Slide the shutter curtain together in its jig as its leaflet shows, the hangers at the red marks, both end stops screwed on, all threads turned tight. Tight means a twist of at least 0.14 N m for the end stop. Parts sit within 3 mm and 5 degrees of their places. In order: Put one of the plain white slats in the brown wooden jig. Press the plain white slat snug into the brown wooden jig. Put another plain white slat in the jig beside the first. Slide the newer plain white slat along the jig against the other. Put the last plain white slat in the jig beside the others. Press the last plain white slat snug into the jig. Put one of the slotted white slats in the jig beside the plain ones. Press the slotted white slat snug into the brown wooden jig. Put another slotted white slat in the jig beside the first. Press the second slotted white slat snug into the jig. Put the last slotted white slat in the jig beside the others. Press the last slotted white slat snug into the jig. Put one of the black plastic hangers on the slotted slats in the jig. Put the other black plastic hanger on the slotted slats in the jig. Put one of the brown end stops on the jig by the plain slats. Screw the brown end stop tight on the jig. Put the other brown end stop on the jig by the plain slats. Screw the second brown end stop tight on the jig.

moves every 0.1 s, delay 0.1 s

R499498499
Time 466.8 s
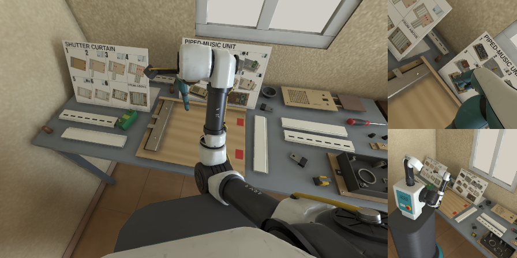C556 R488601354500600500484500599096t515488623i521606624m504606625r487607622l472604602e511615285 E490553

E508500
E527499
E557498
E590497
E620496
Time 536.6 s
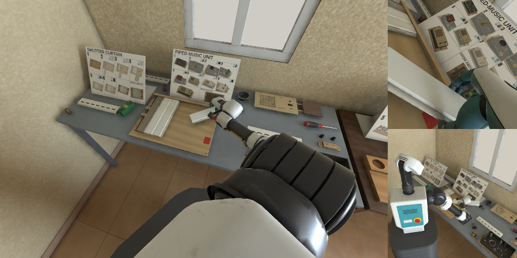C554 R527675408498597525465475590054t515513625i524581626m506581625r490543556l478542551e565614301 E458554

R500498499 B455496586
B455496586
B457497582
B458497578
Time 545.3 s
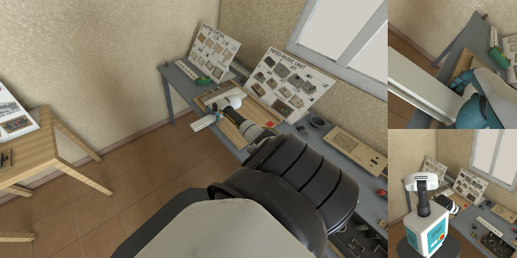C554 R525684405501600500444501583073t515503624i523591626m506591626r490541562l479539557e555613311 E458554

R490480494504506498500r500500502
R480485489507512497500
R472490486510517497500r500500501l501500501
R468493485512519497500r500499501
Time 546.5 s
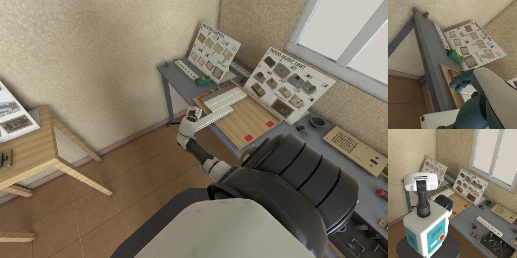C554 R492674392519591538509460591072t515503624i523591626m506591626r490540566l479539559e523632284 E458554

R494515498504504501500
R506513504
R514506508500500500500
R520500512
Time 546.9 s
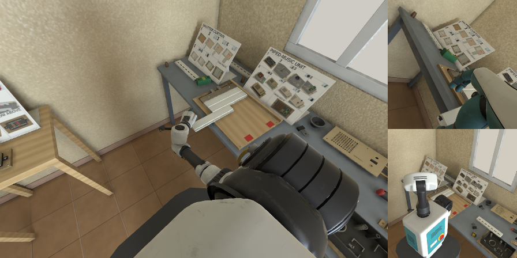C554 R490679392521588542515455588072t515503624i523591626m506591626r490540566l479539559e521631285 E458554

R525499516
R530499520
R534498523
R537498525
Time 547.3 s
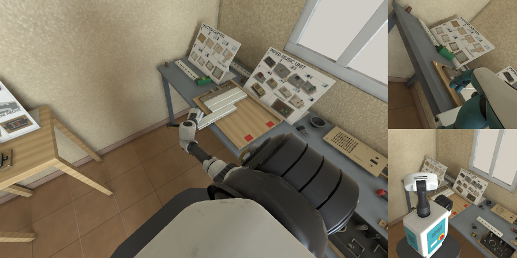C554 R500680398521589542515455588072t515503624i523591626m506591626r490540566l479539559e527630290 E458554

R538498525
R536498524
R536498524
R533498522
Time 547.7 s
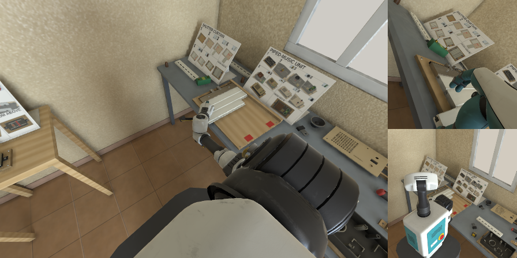C554 R515680409521589541515455588072t515503624i523591626m506591626r490540566l479539559e535627297 E458554

R527498518
R518497514
R512498510
R506498506
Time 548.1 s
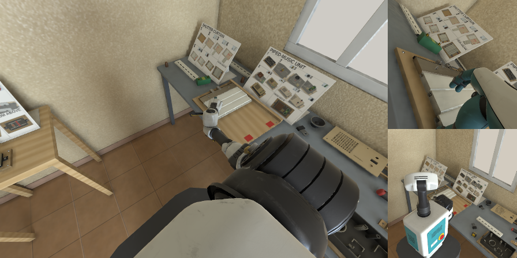C554 R527680417521589541515455588072t515503624i523591626m506591626r490540566l479539559e539623304 E458554

hold
hold
R495491496
R490483492
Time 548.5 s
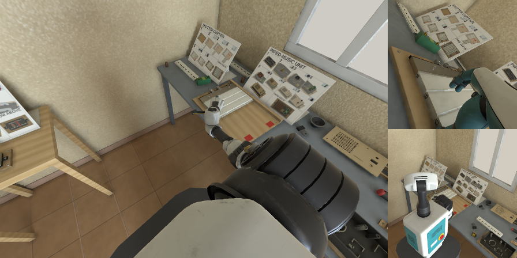C554 R528680419521589541515455588074t516502624i523591626m506591626r490540566l479539559e539622305 E458554

R491474491500498499500
R496470492498496498500t500497500i500503500m500503500
R503476489495489495500
R508488484492481493500
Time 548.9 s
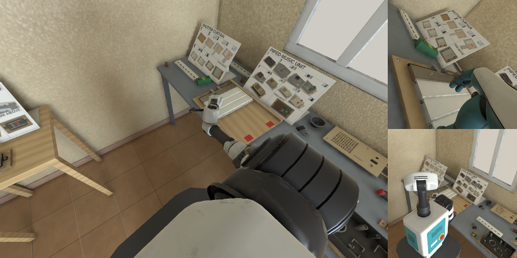C554 R526671416521589541512456589074t515503624i523591626m506591626r490540566l479539559e544623302 E458554

R511496480491476491500
R511497479490473491500
R511498478489471491500
R511497478489471492500
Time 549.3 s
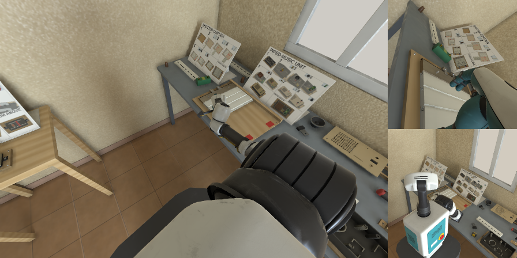C554 R530668408519592535474470592078t515500624i523593626m506593626r490540566l479539559e565616297 E458554

R511497479490470492500
R511498479490470493500
R511498480490471494500
R511498481490473494500
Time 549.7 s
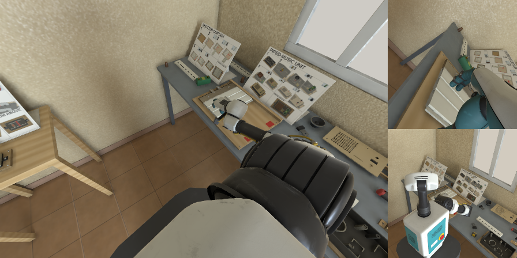C554 R534668400516594530440485578078t515500624i523593626m506593626r490540566l479539559e578604299 E458554

R510498484492475495500
R510498486493478496500
R509498487494480496500
R508498486494480496500
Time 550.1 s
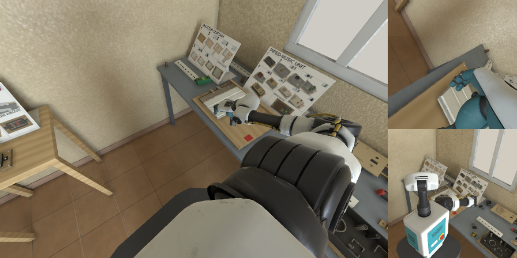C554 R538669393513596525415497553078t515500624i523593626m506593626r490540566l479539559e587586306 E458554

R507497486494481497500
R508497487494482497500
R509497485494479497500
R510498482493474497500
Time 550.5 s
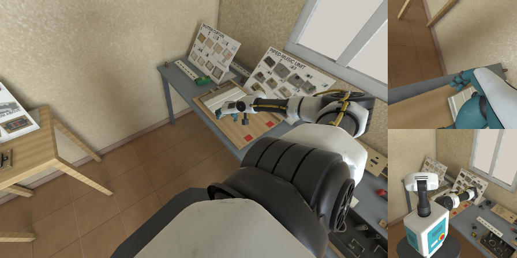C554 R542669387511597520403506524078t515500624i523593626m506593626r490540566l479539559e587571315 E458554

R511497481492471498500
R513498479492469498500
R514498477492469498500
R514499476493469498500
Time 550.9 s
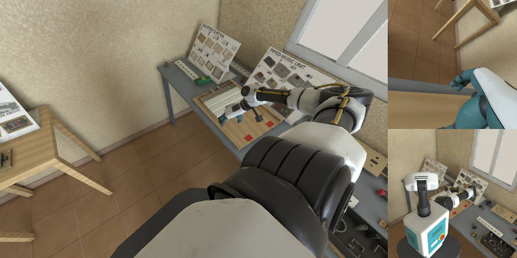C554 R546669380508599515401509488078t515500624i523593626m506593626r490540566l479539559e586573316 E458554

R514499476493469498500
R514499477494471499500
R513499480495476499500
R509499485496483499500
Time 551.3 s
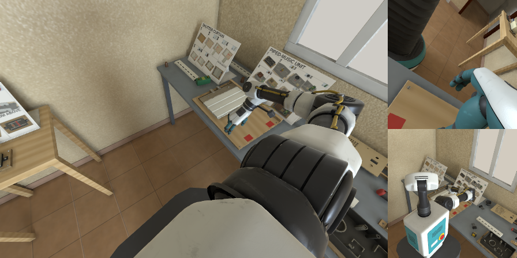C554 R551669371504599509416508447078t515500624i523593626m506593626r490540566l479539559e584578315 E458554

R507499487497485499500
R509499483497481499500
R513500478496476500500
R515500474496472500500
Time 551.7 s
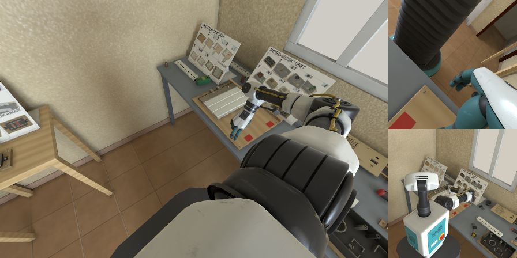C554 R555669364502600506432506427078t515500624i523593626m506593626r490540566l479539559e584581315 E458554

R515500475496473500500
R512499480497479500500
R507498487498487500500
R502498494499494500500
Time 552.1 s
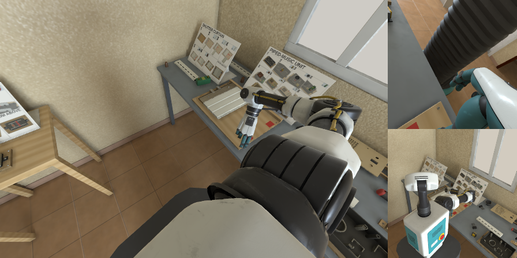C554 R561670355500600501462501407078t515500624i523593626m506593626r490540566l479539559e585581313 E458554

hold
R499498499
hold
hold
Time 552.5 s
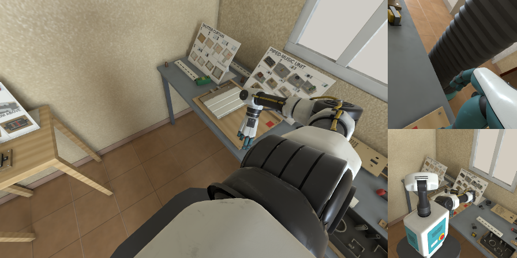C554 R562670354500600500467500405078t515500624i523593626m506593626r490540566l479539559e585580313 E458554

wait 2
B501498494
B503493483
B505488469
B507483457
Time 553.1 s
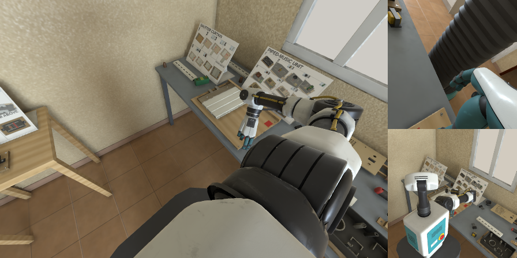C554 R562670354500600500467500406078t515500624i523593626m506593626r490540566l479539559e586580314 E458554

B509478447
B510474437
B511472430
B511470425
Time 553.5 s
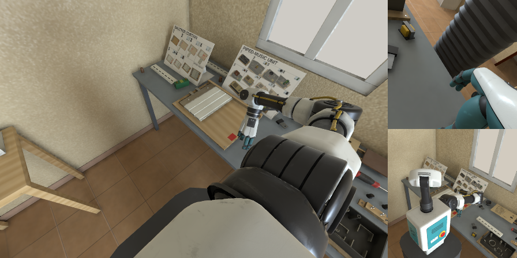C554 R563670354500600500467500406078t515500624i523593626m506593626r490540566l479539559e588581312 E458554

B512468420
B512467419
B512468420
B511469423
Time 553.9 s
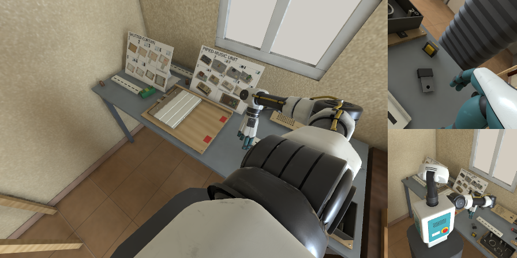C554 R562670354500600500467500406078t515500624i523593626m506593626r490540566l479539559e585580313 E458554

B511471429
B510474435
B509478445
B507483456
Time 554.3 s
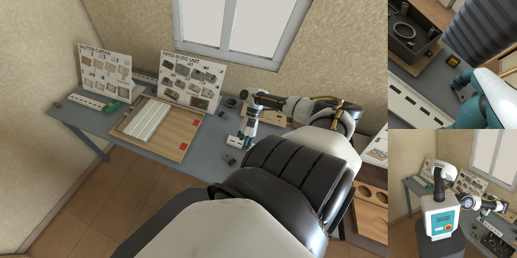C555 R562670353500600500467500406078t515500624i523593626m506593626r490540566l479539559e587580312 E458554

B505487468
B503492480
hold
hold
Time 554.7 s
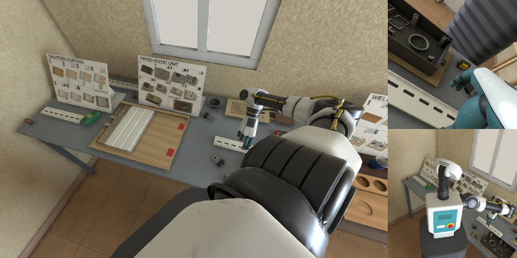C555 R562670353500600500467500406078t515500624i523593626m506593626r490540566l479539559e585580313 E458554

hold
hold
hold
R497507501500499500500t500502500i500499500m500498500
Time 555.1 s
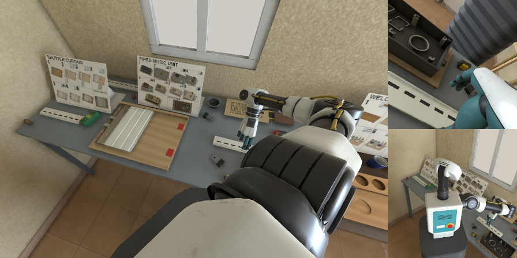C554 R562670354500600500467500406078t515500624i523593626m506593626r490540566l479539559e585580313 E458554

R494516502t500504500
R490525502500498500500t500511501i500496501m500495500r500501498l500500499
R489529502t500503500i500499500m500498500r500501500l500500501
R490525501500498500500t500510500i500495500m500495499r500500498l500500499
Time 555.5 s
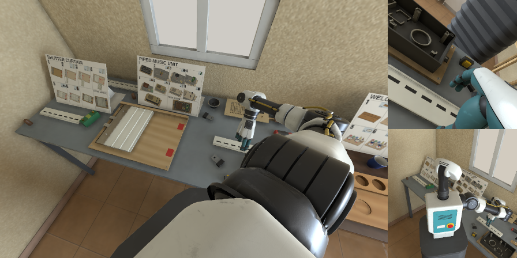C554 R560676355500600500469500405071t515505625i523592626m506591626r490540566l479539559e580591311 E458554

R494519500t500496499i500499499m500501499r500500501l500500501
R498515500m500501500
R499513499r500500501
R499507499
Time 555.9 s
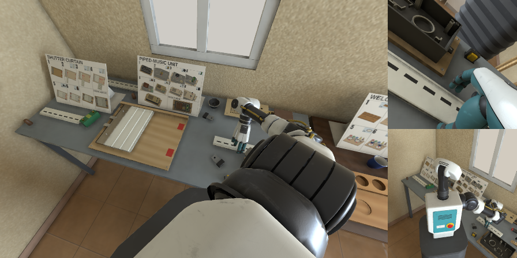C554 R558687355499600500470499404069t515505624i523589625m506590625r490541566l479539560e570604310 E458554

hold
hold
Rt500507500i500494500m500495500
hold
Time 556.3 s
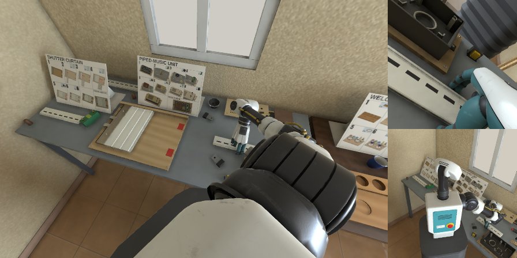C554 R558688355500600500470500404068t515505624i523588625m506589625r490541566l479539560e569604310 E458554

Rt500507500i500495500m500495500
Rt500505500i500495500m500495500
Rt500505500i500495500m500495500
Rt500499500i501500500m500495500
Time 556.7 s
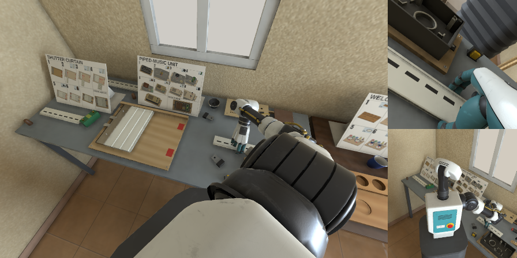C554 R558688355500600500470500404057t515511624i523583625m506583625r490541566l479539560e569604310 E458554

Rt500506500i500498500m500498500l500500499
Rt501515499i499494500m500495499r500500498l500500497
Rt502524497i499489499m500491498r500500497l501500497
Rt502524496i499489499m500490498r500500497
R499497499t501524496i499487499m499488498r500500497l501501497
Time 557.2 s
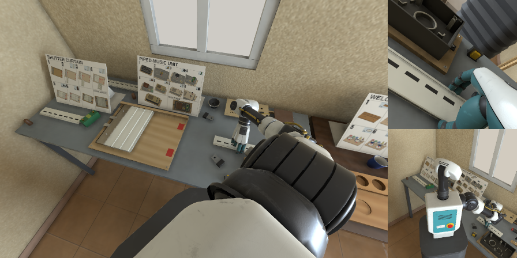C554 R558688355500600500470500404054t515513624i524582625m506582625r490540564l479539558e569604310 E458554

R499492499r500500497
R499485499r500500497l500500498
R500476500r500500497l500500498
R500471499
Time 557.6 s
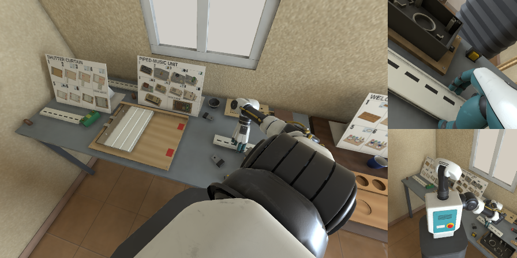C554 R558684355500600500470500404053t515513624i523582626m506582625r490540560l479540554e574600310 E458554

R499473499r500501497l500501498
R499479499
R499488499
Rr499501499l500501499
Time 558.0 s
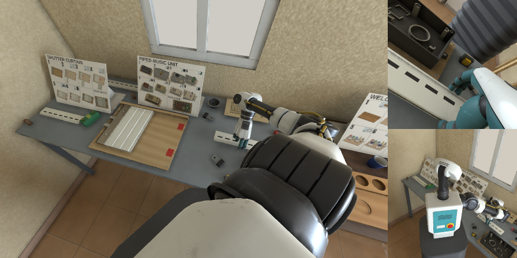C554 R558676355500600500470500404053t515513624i523582626m506582625r490541557l479541552e579593311 E458554

hold
hold
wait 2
R500497499
hold
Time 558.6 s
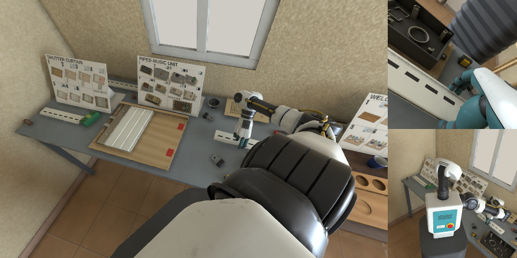C554 R558675355500600500470500404053t515513624i523582626m506582625r490542556l478542551e580592311 E458554

hold
Rr500501499
hold
R499498501500501499500
R496496507500506498500
R491494516501512497500
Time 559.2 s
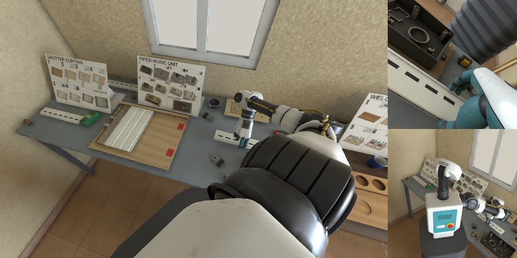C554 R558675355500600500470500405053t515513624i523582626m506582625r490543556l478542551e580592311 E458554

R485492528502519496500
R481491536503526494500
R480491537504529494500
R482491531504527494500
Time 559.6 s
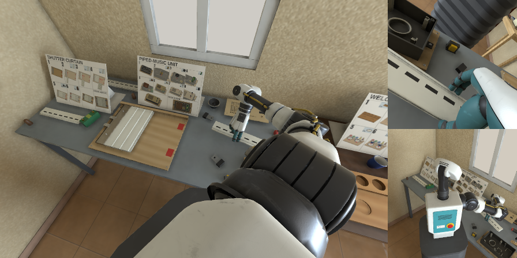C554 R553673366506600501447504415053t515513624i523582626m506582625r490543556l478542551e573596315 E458554

R487493520503520496500
R490495513503515497500
R490496512503516498500
R487494515504520497500
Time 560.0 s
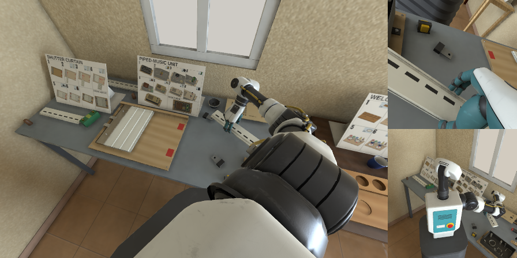C554 R548671376513599502424511436053t515513624i523582626m506582625r490543556l478542551e568597318 E458554

R484493516505525497500
R482494515506529496500
R482494512507531497500
R484495509507530497500
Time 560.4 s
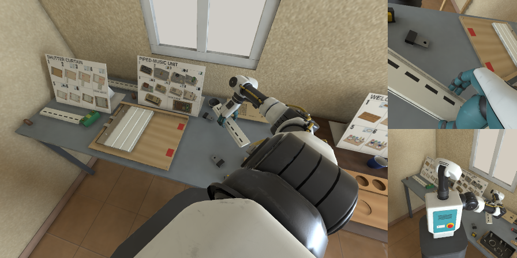C554 R542669383518598503408518466053t515513624i523582626m506582625r490543556l478542551e570595318 E458554

R485495506508531498500
R485495504508531498500
R486496500508530499500
R486496497508530500500
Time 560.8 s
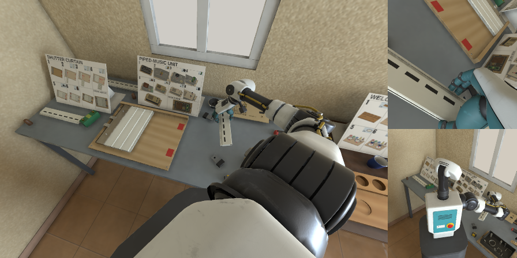C554 R536668386524597504403523510053t515513624i523582626m506582625r490543556l478542551e577592314 E458554

R487497494508531500500
R488496492509531501500
R489497490509530501500
R490497487509530502500
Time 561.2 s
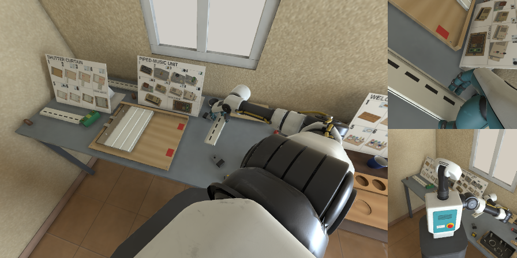C554 R532667385525597504417520552053t515513624i523582626m506582625r490543556l478542551e583591308 E458554

R492496485509531502500
R494496483509531503500t500524496m500489498
R496496480509530503500
R498497479508529504500
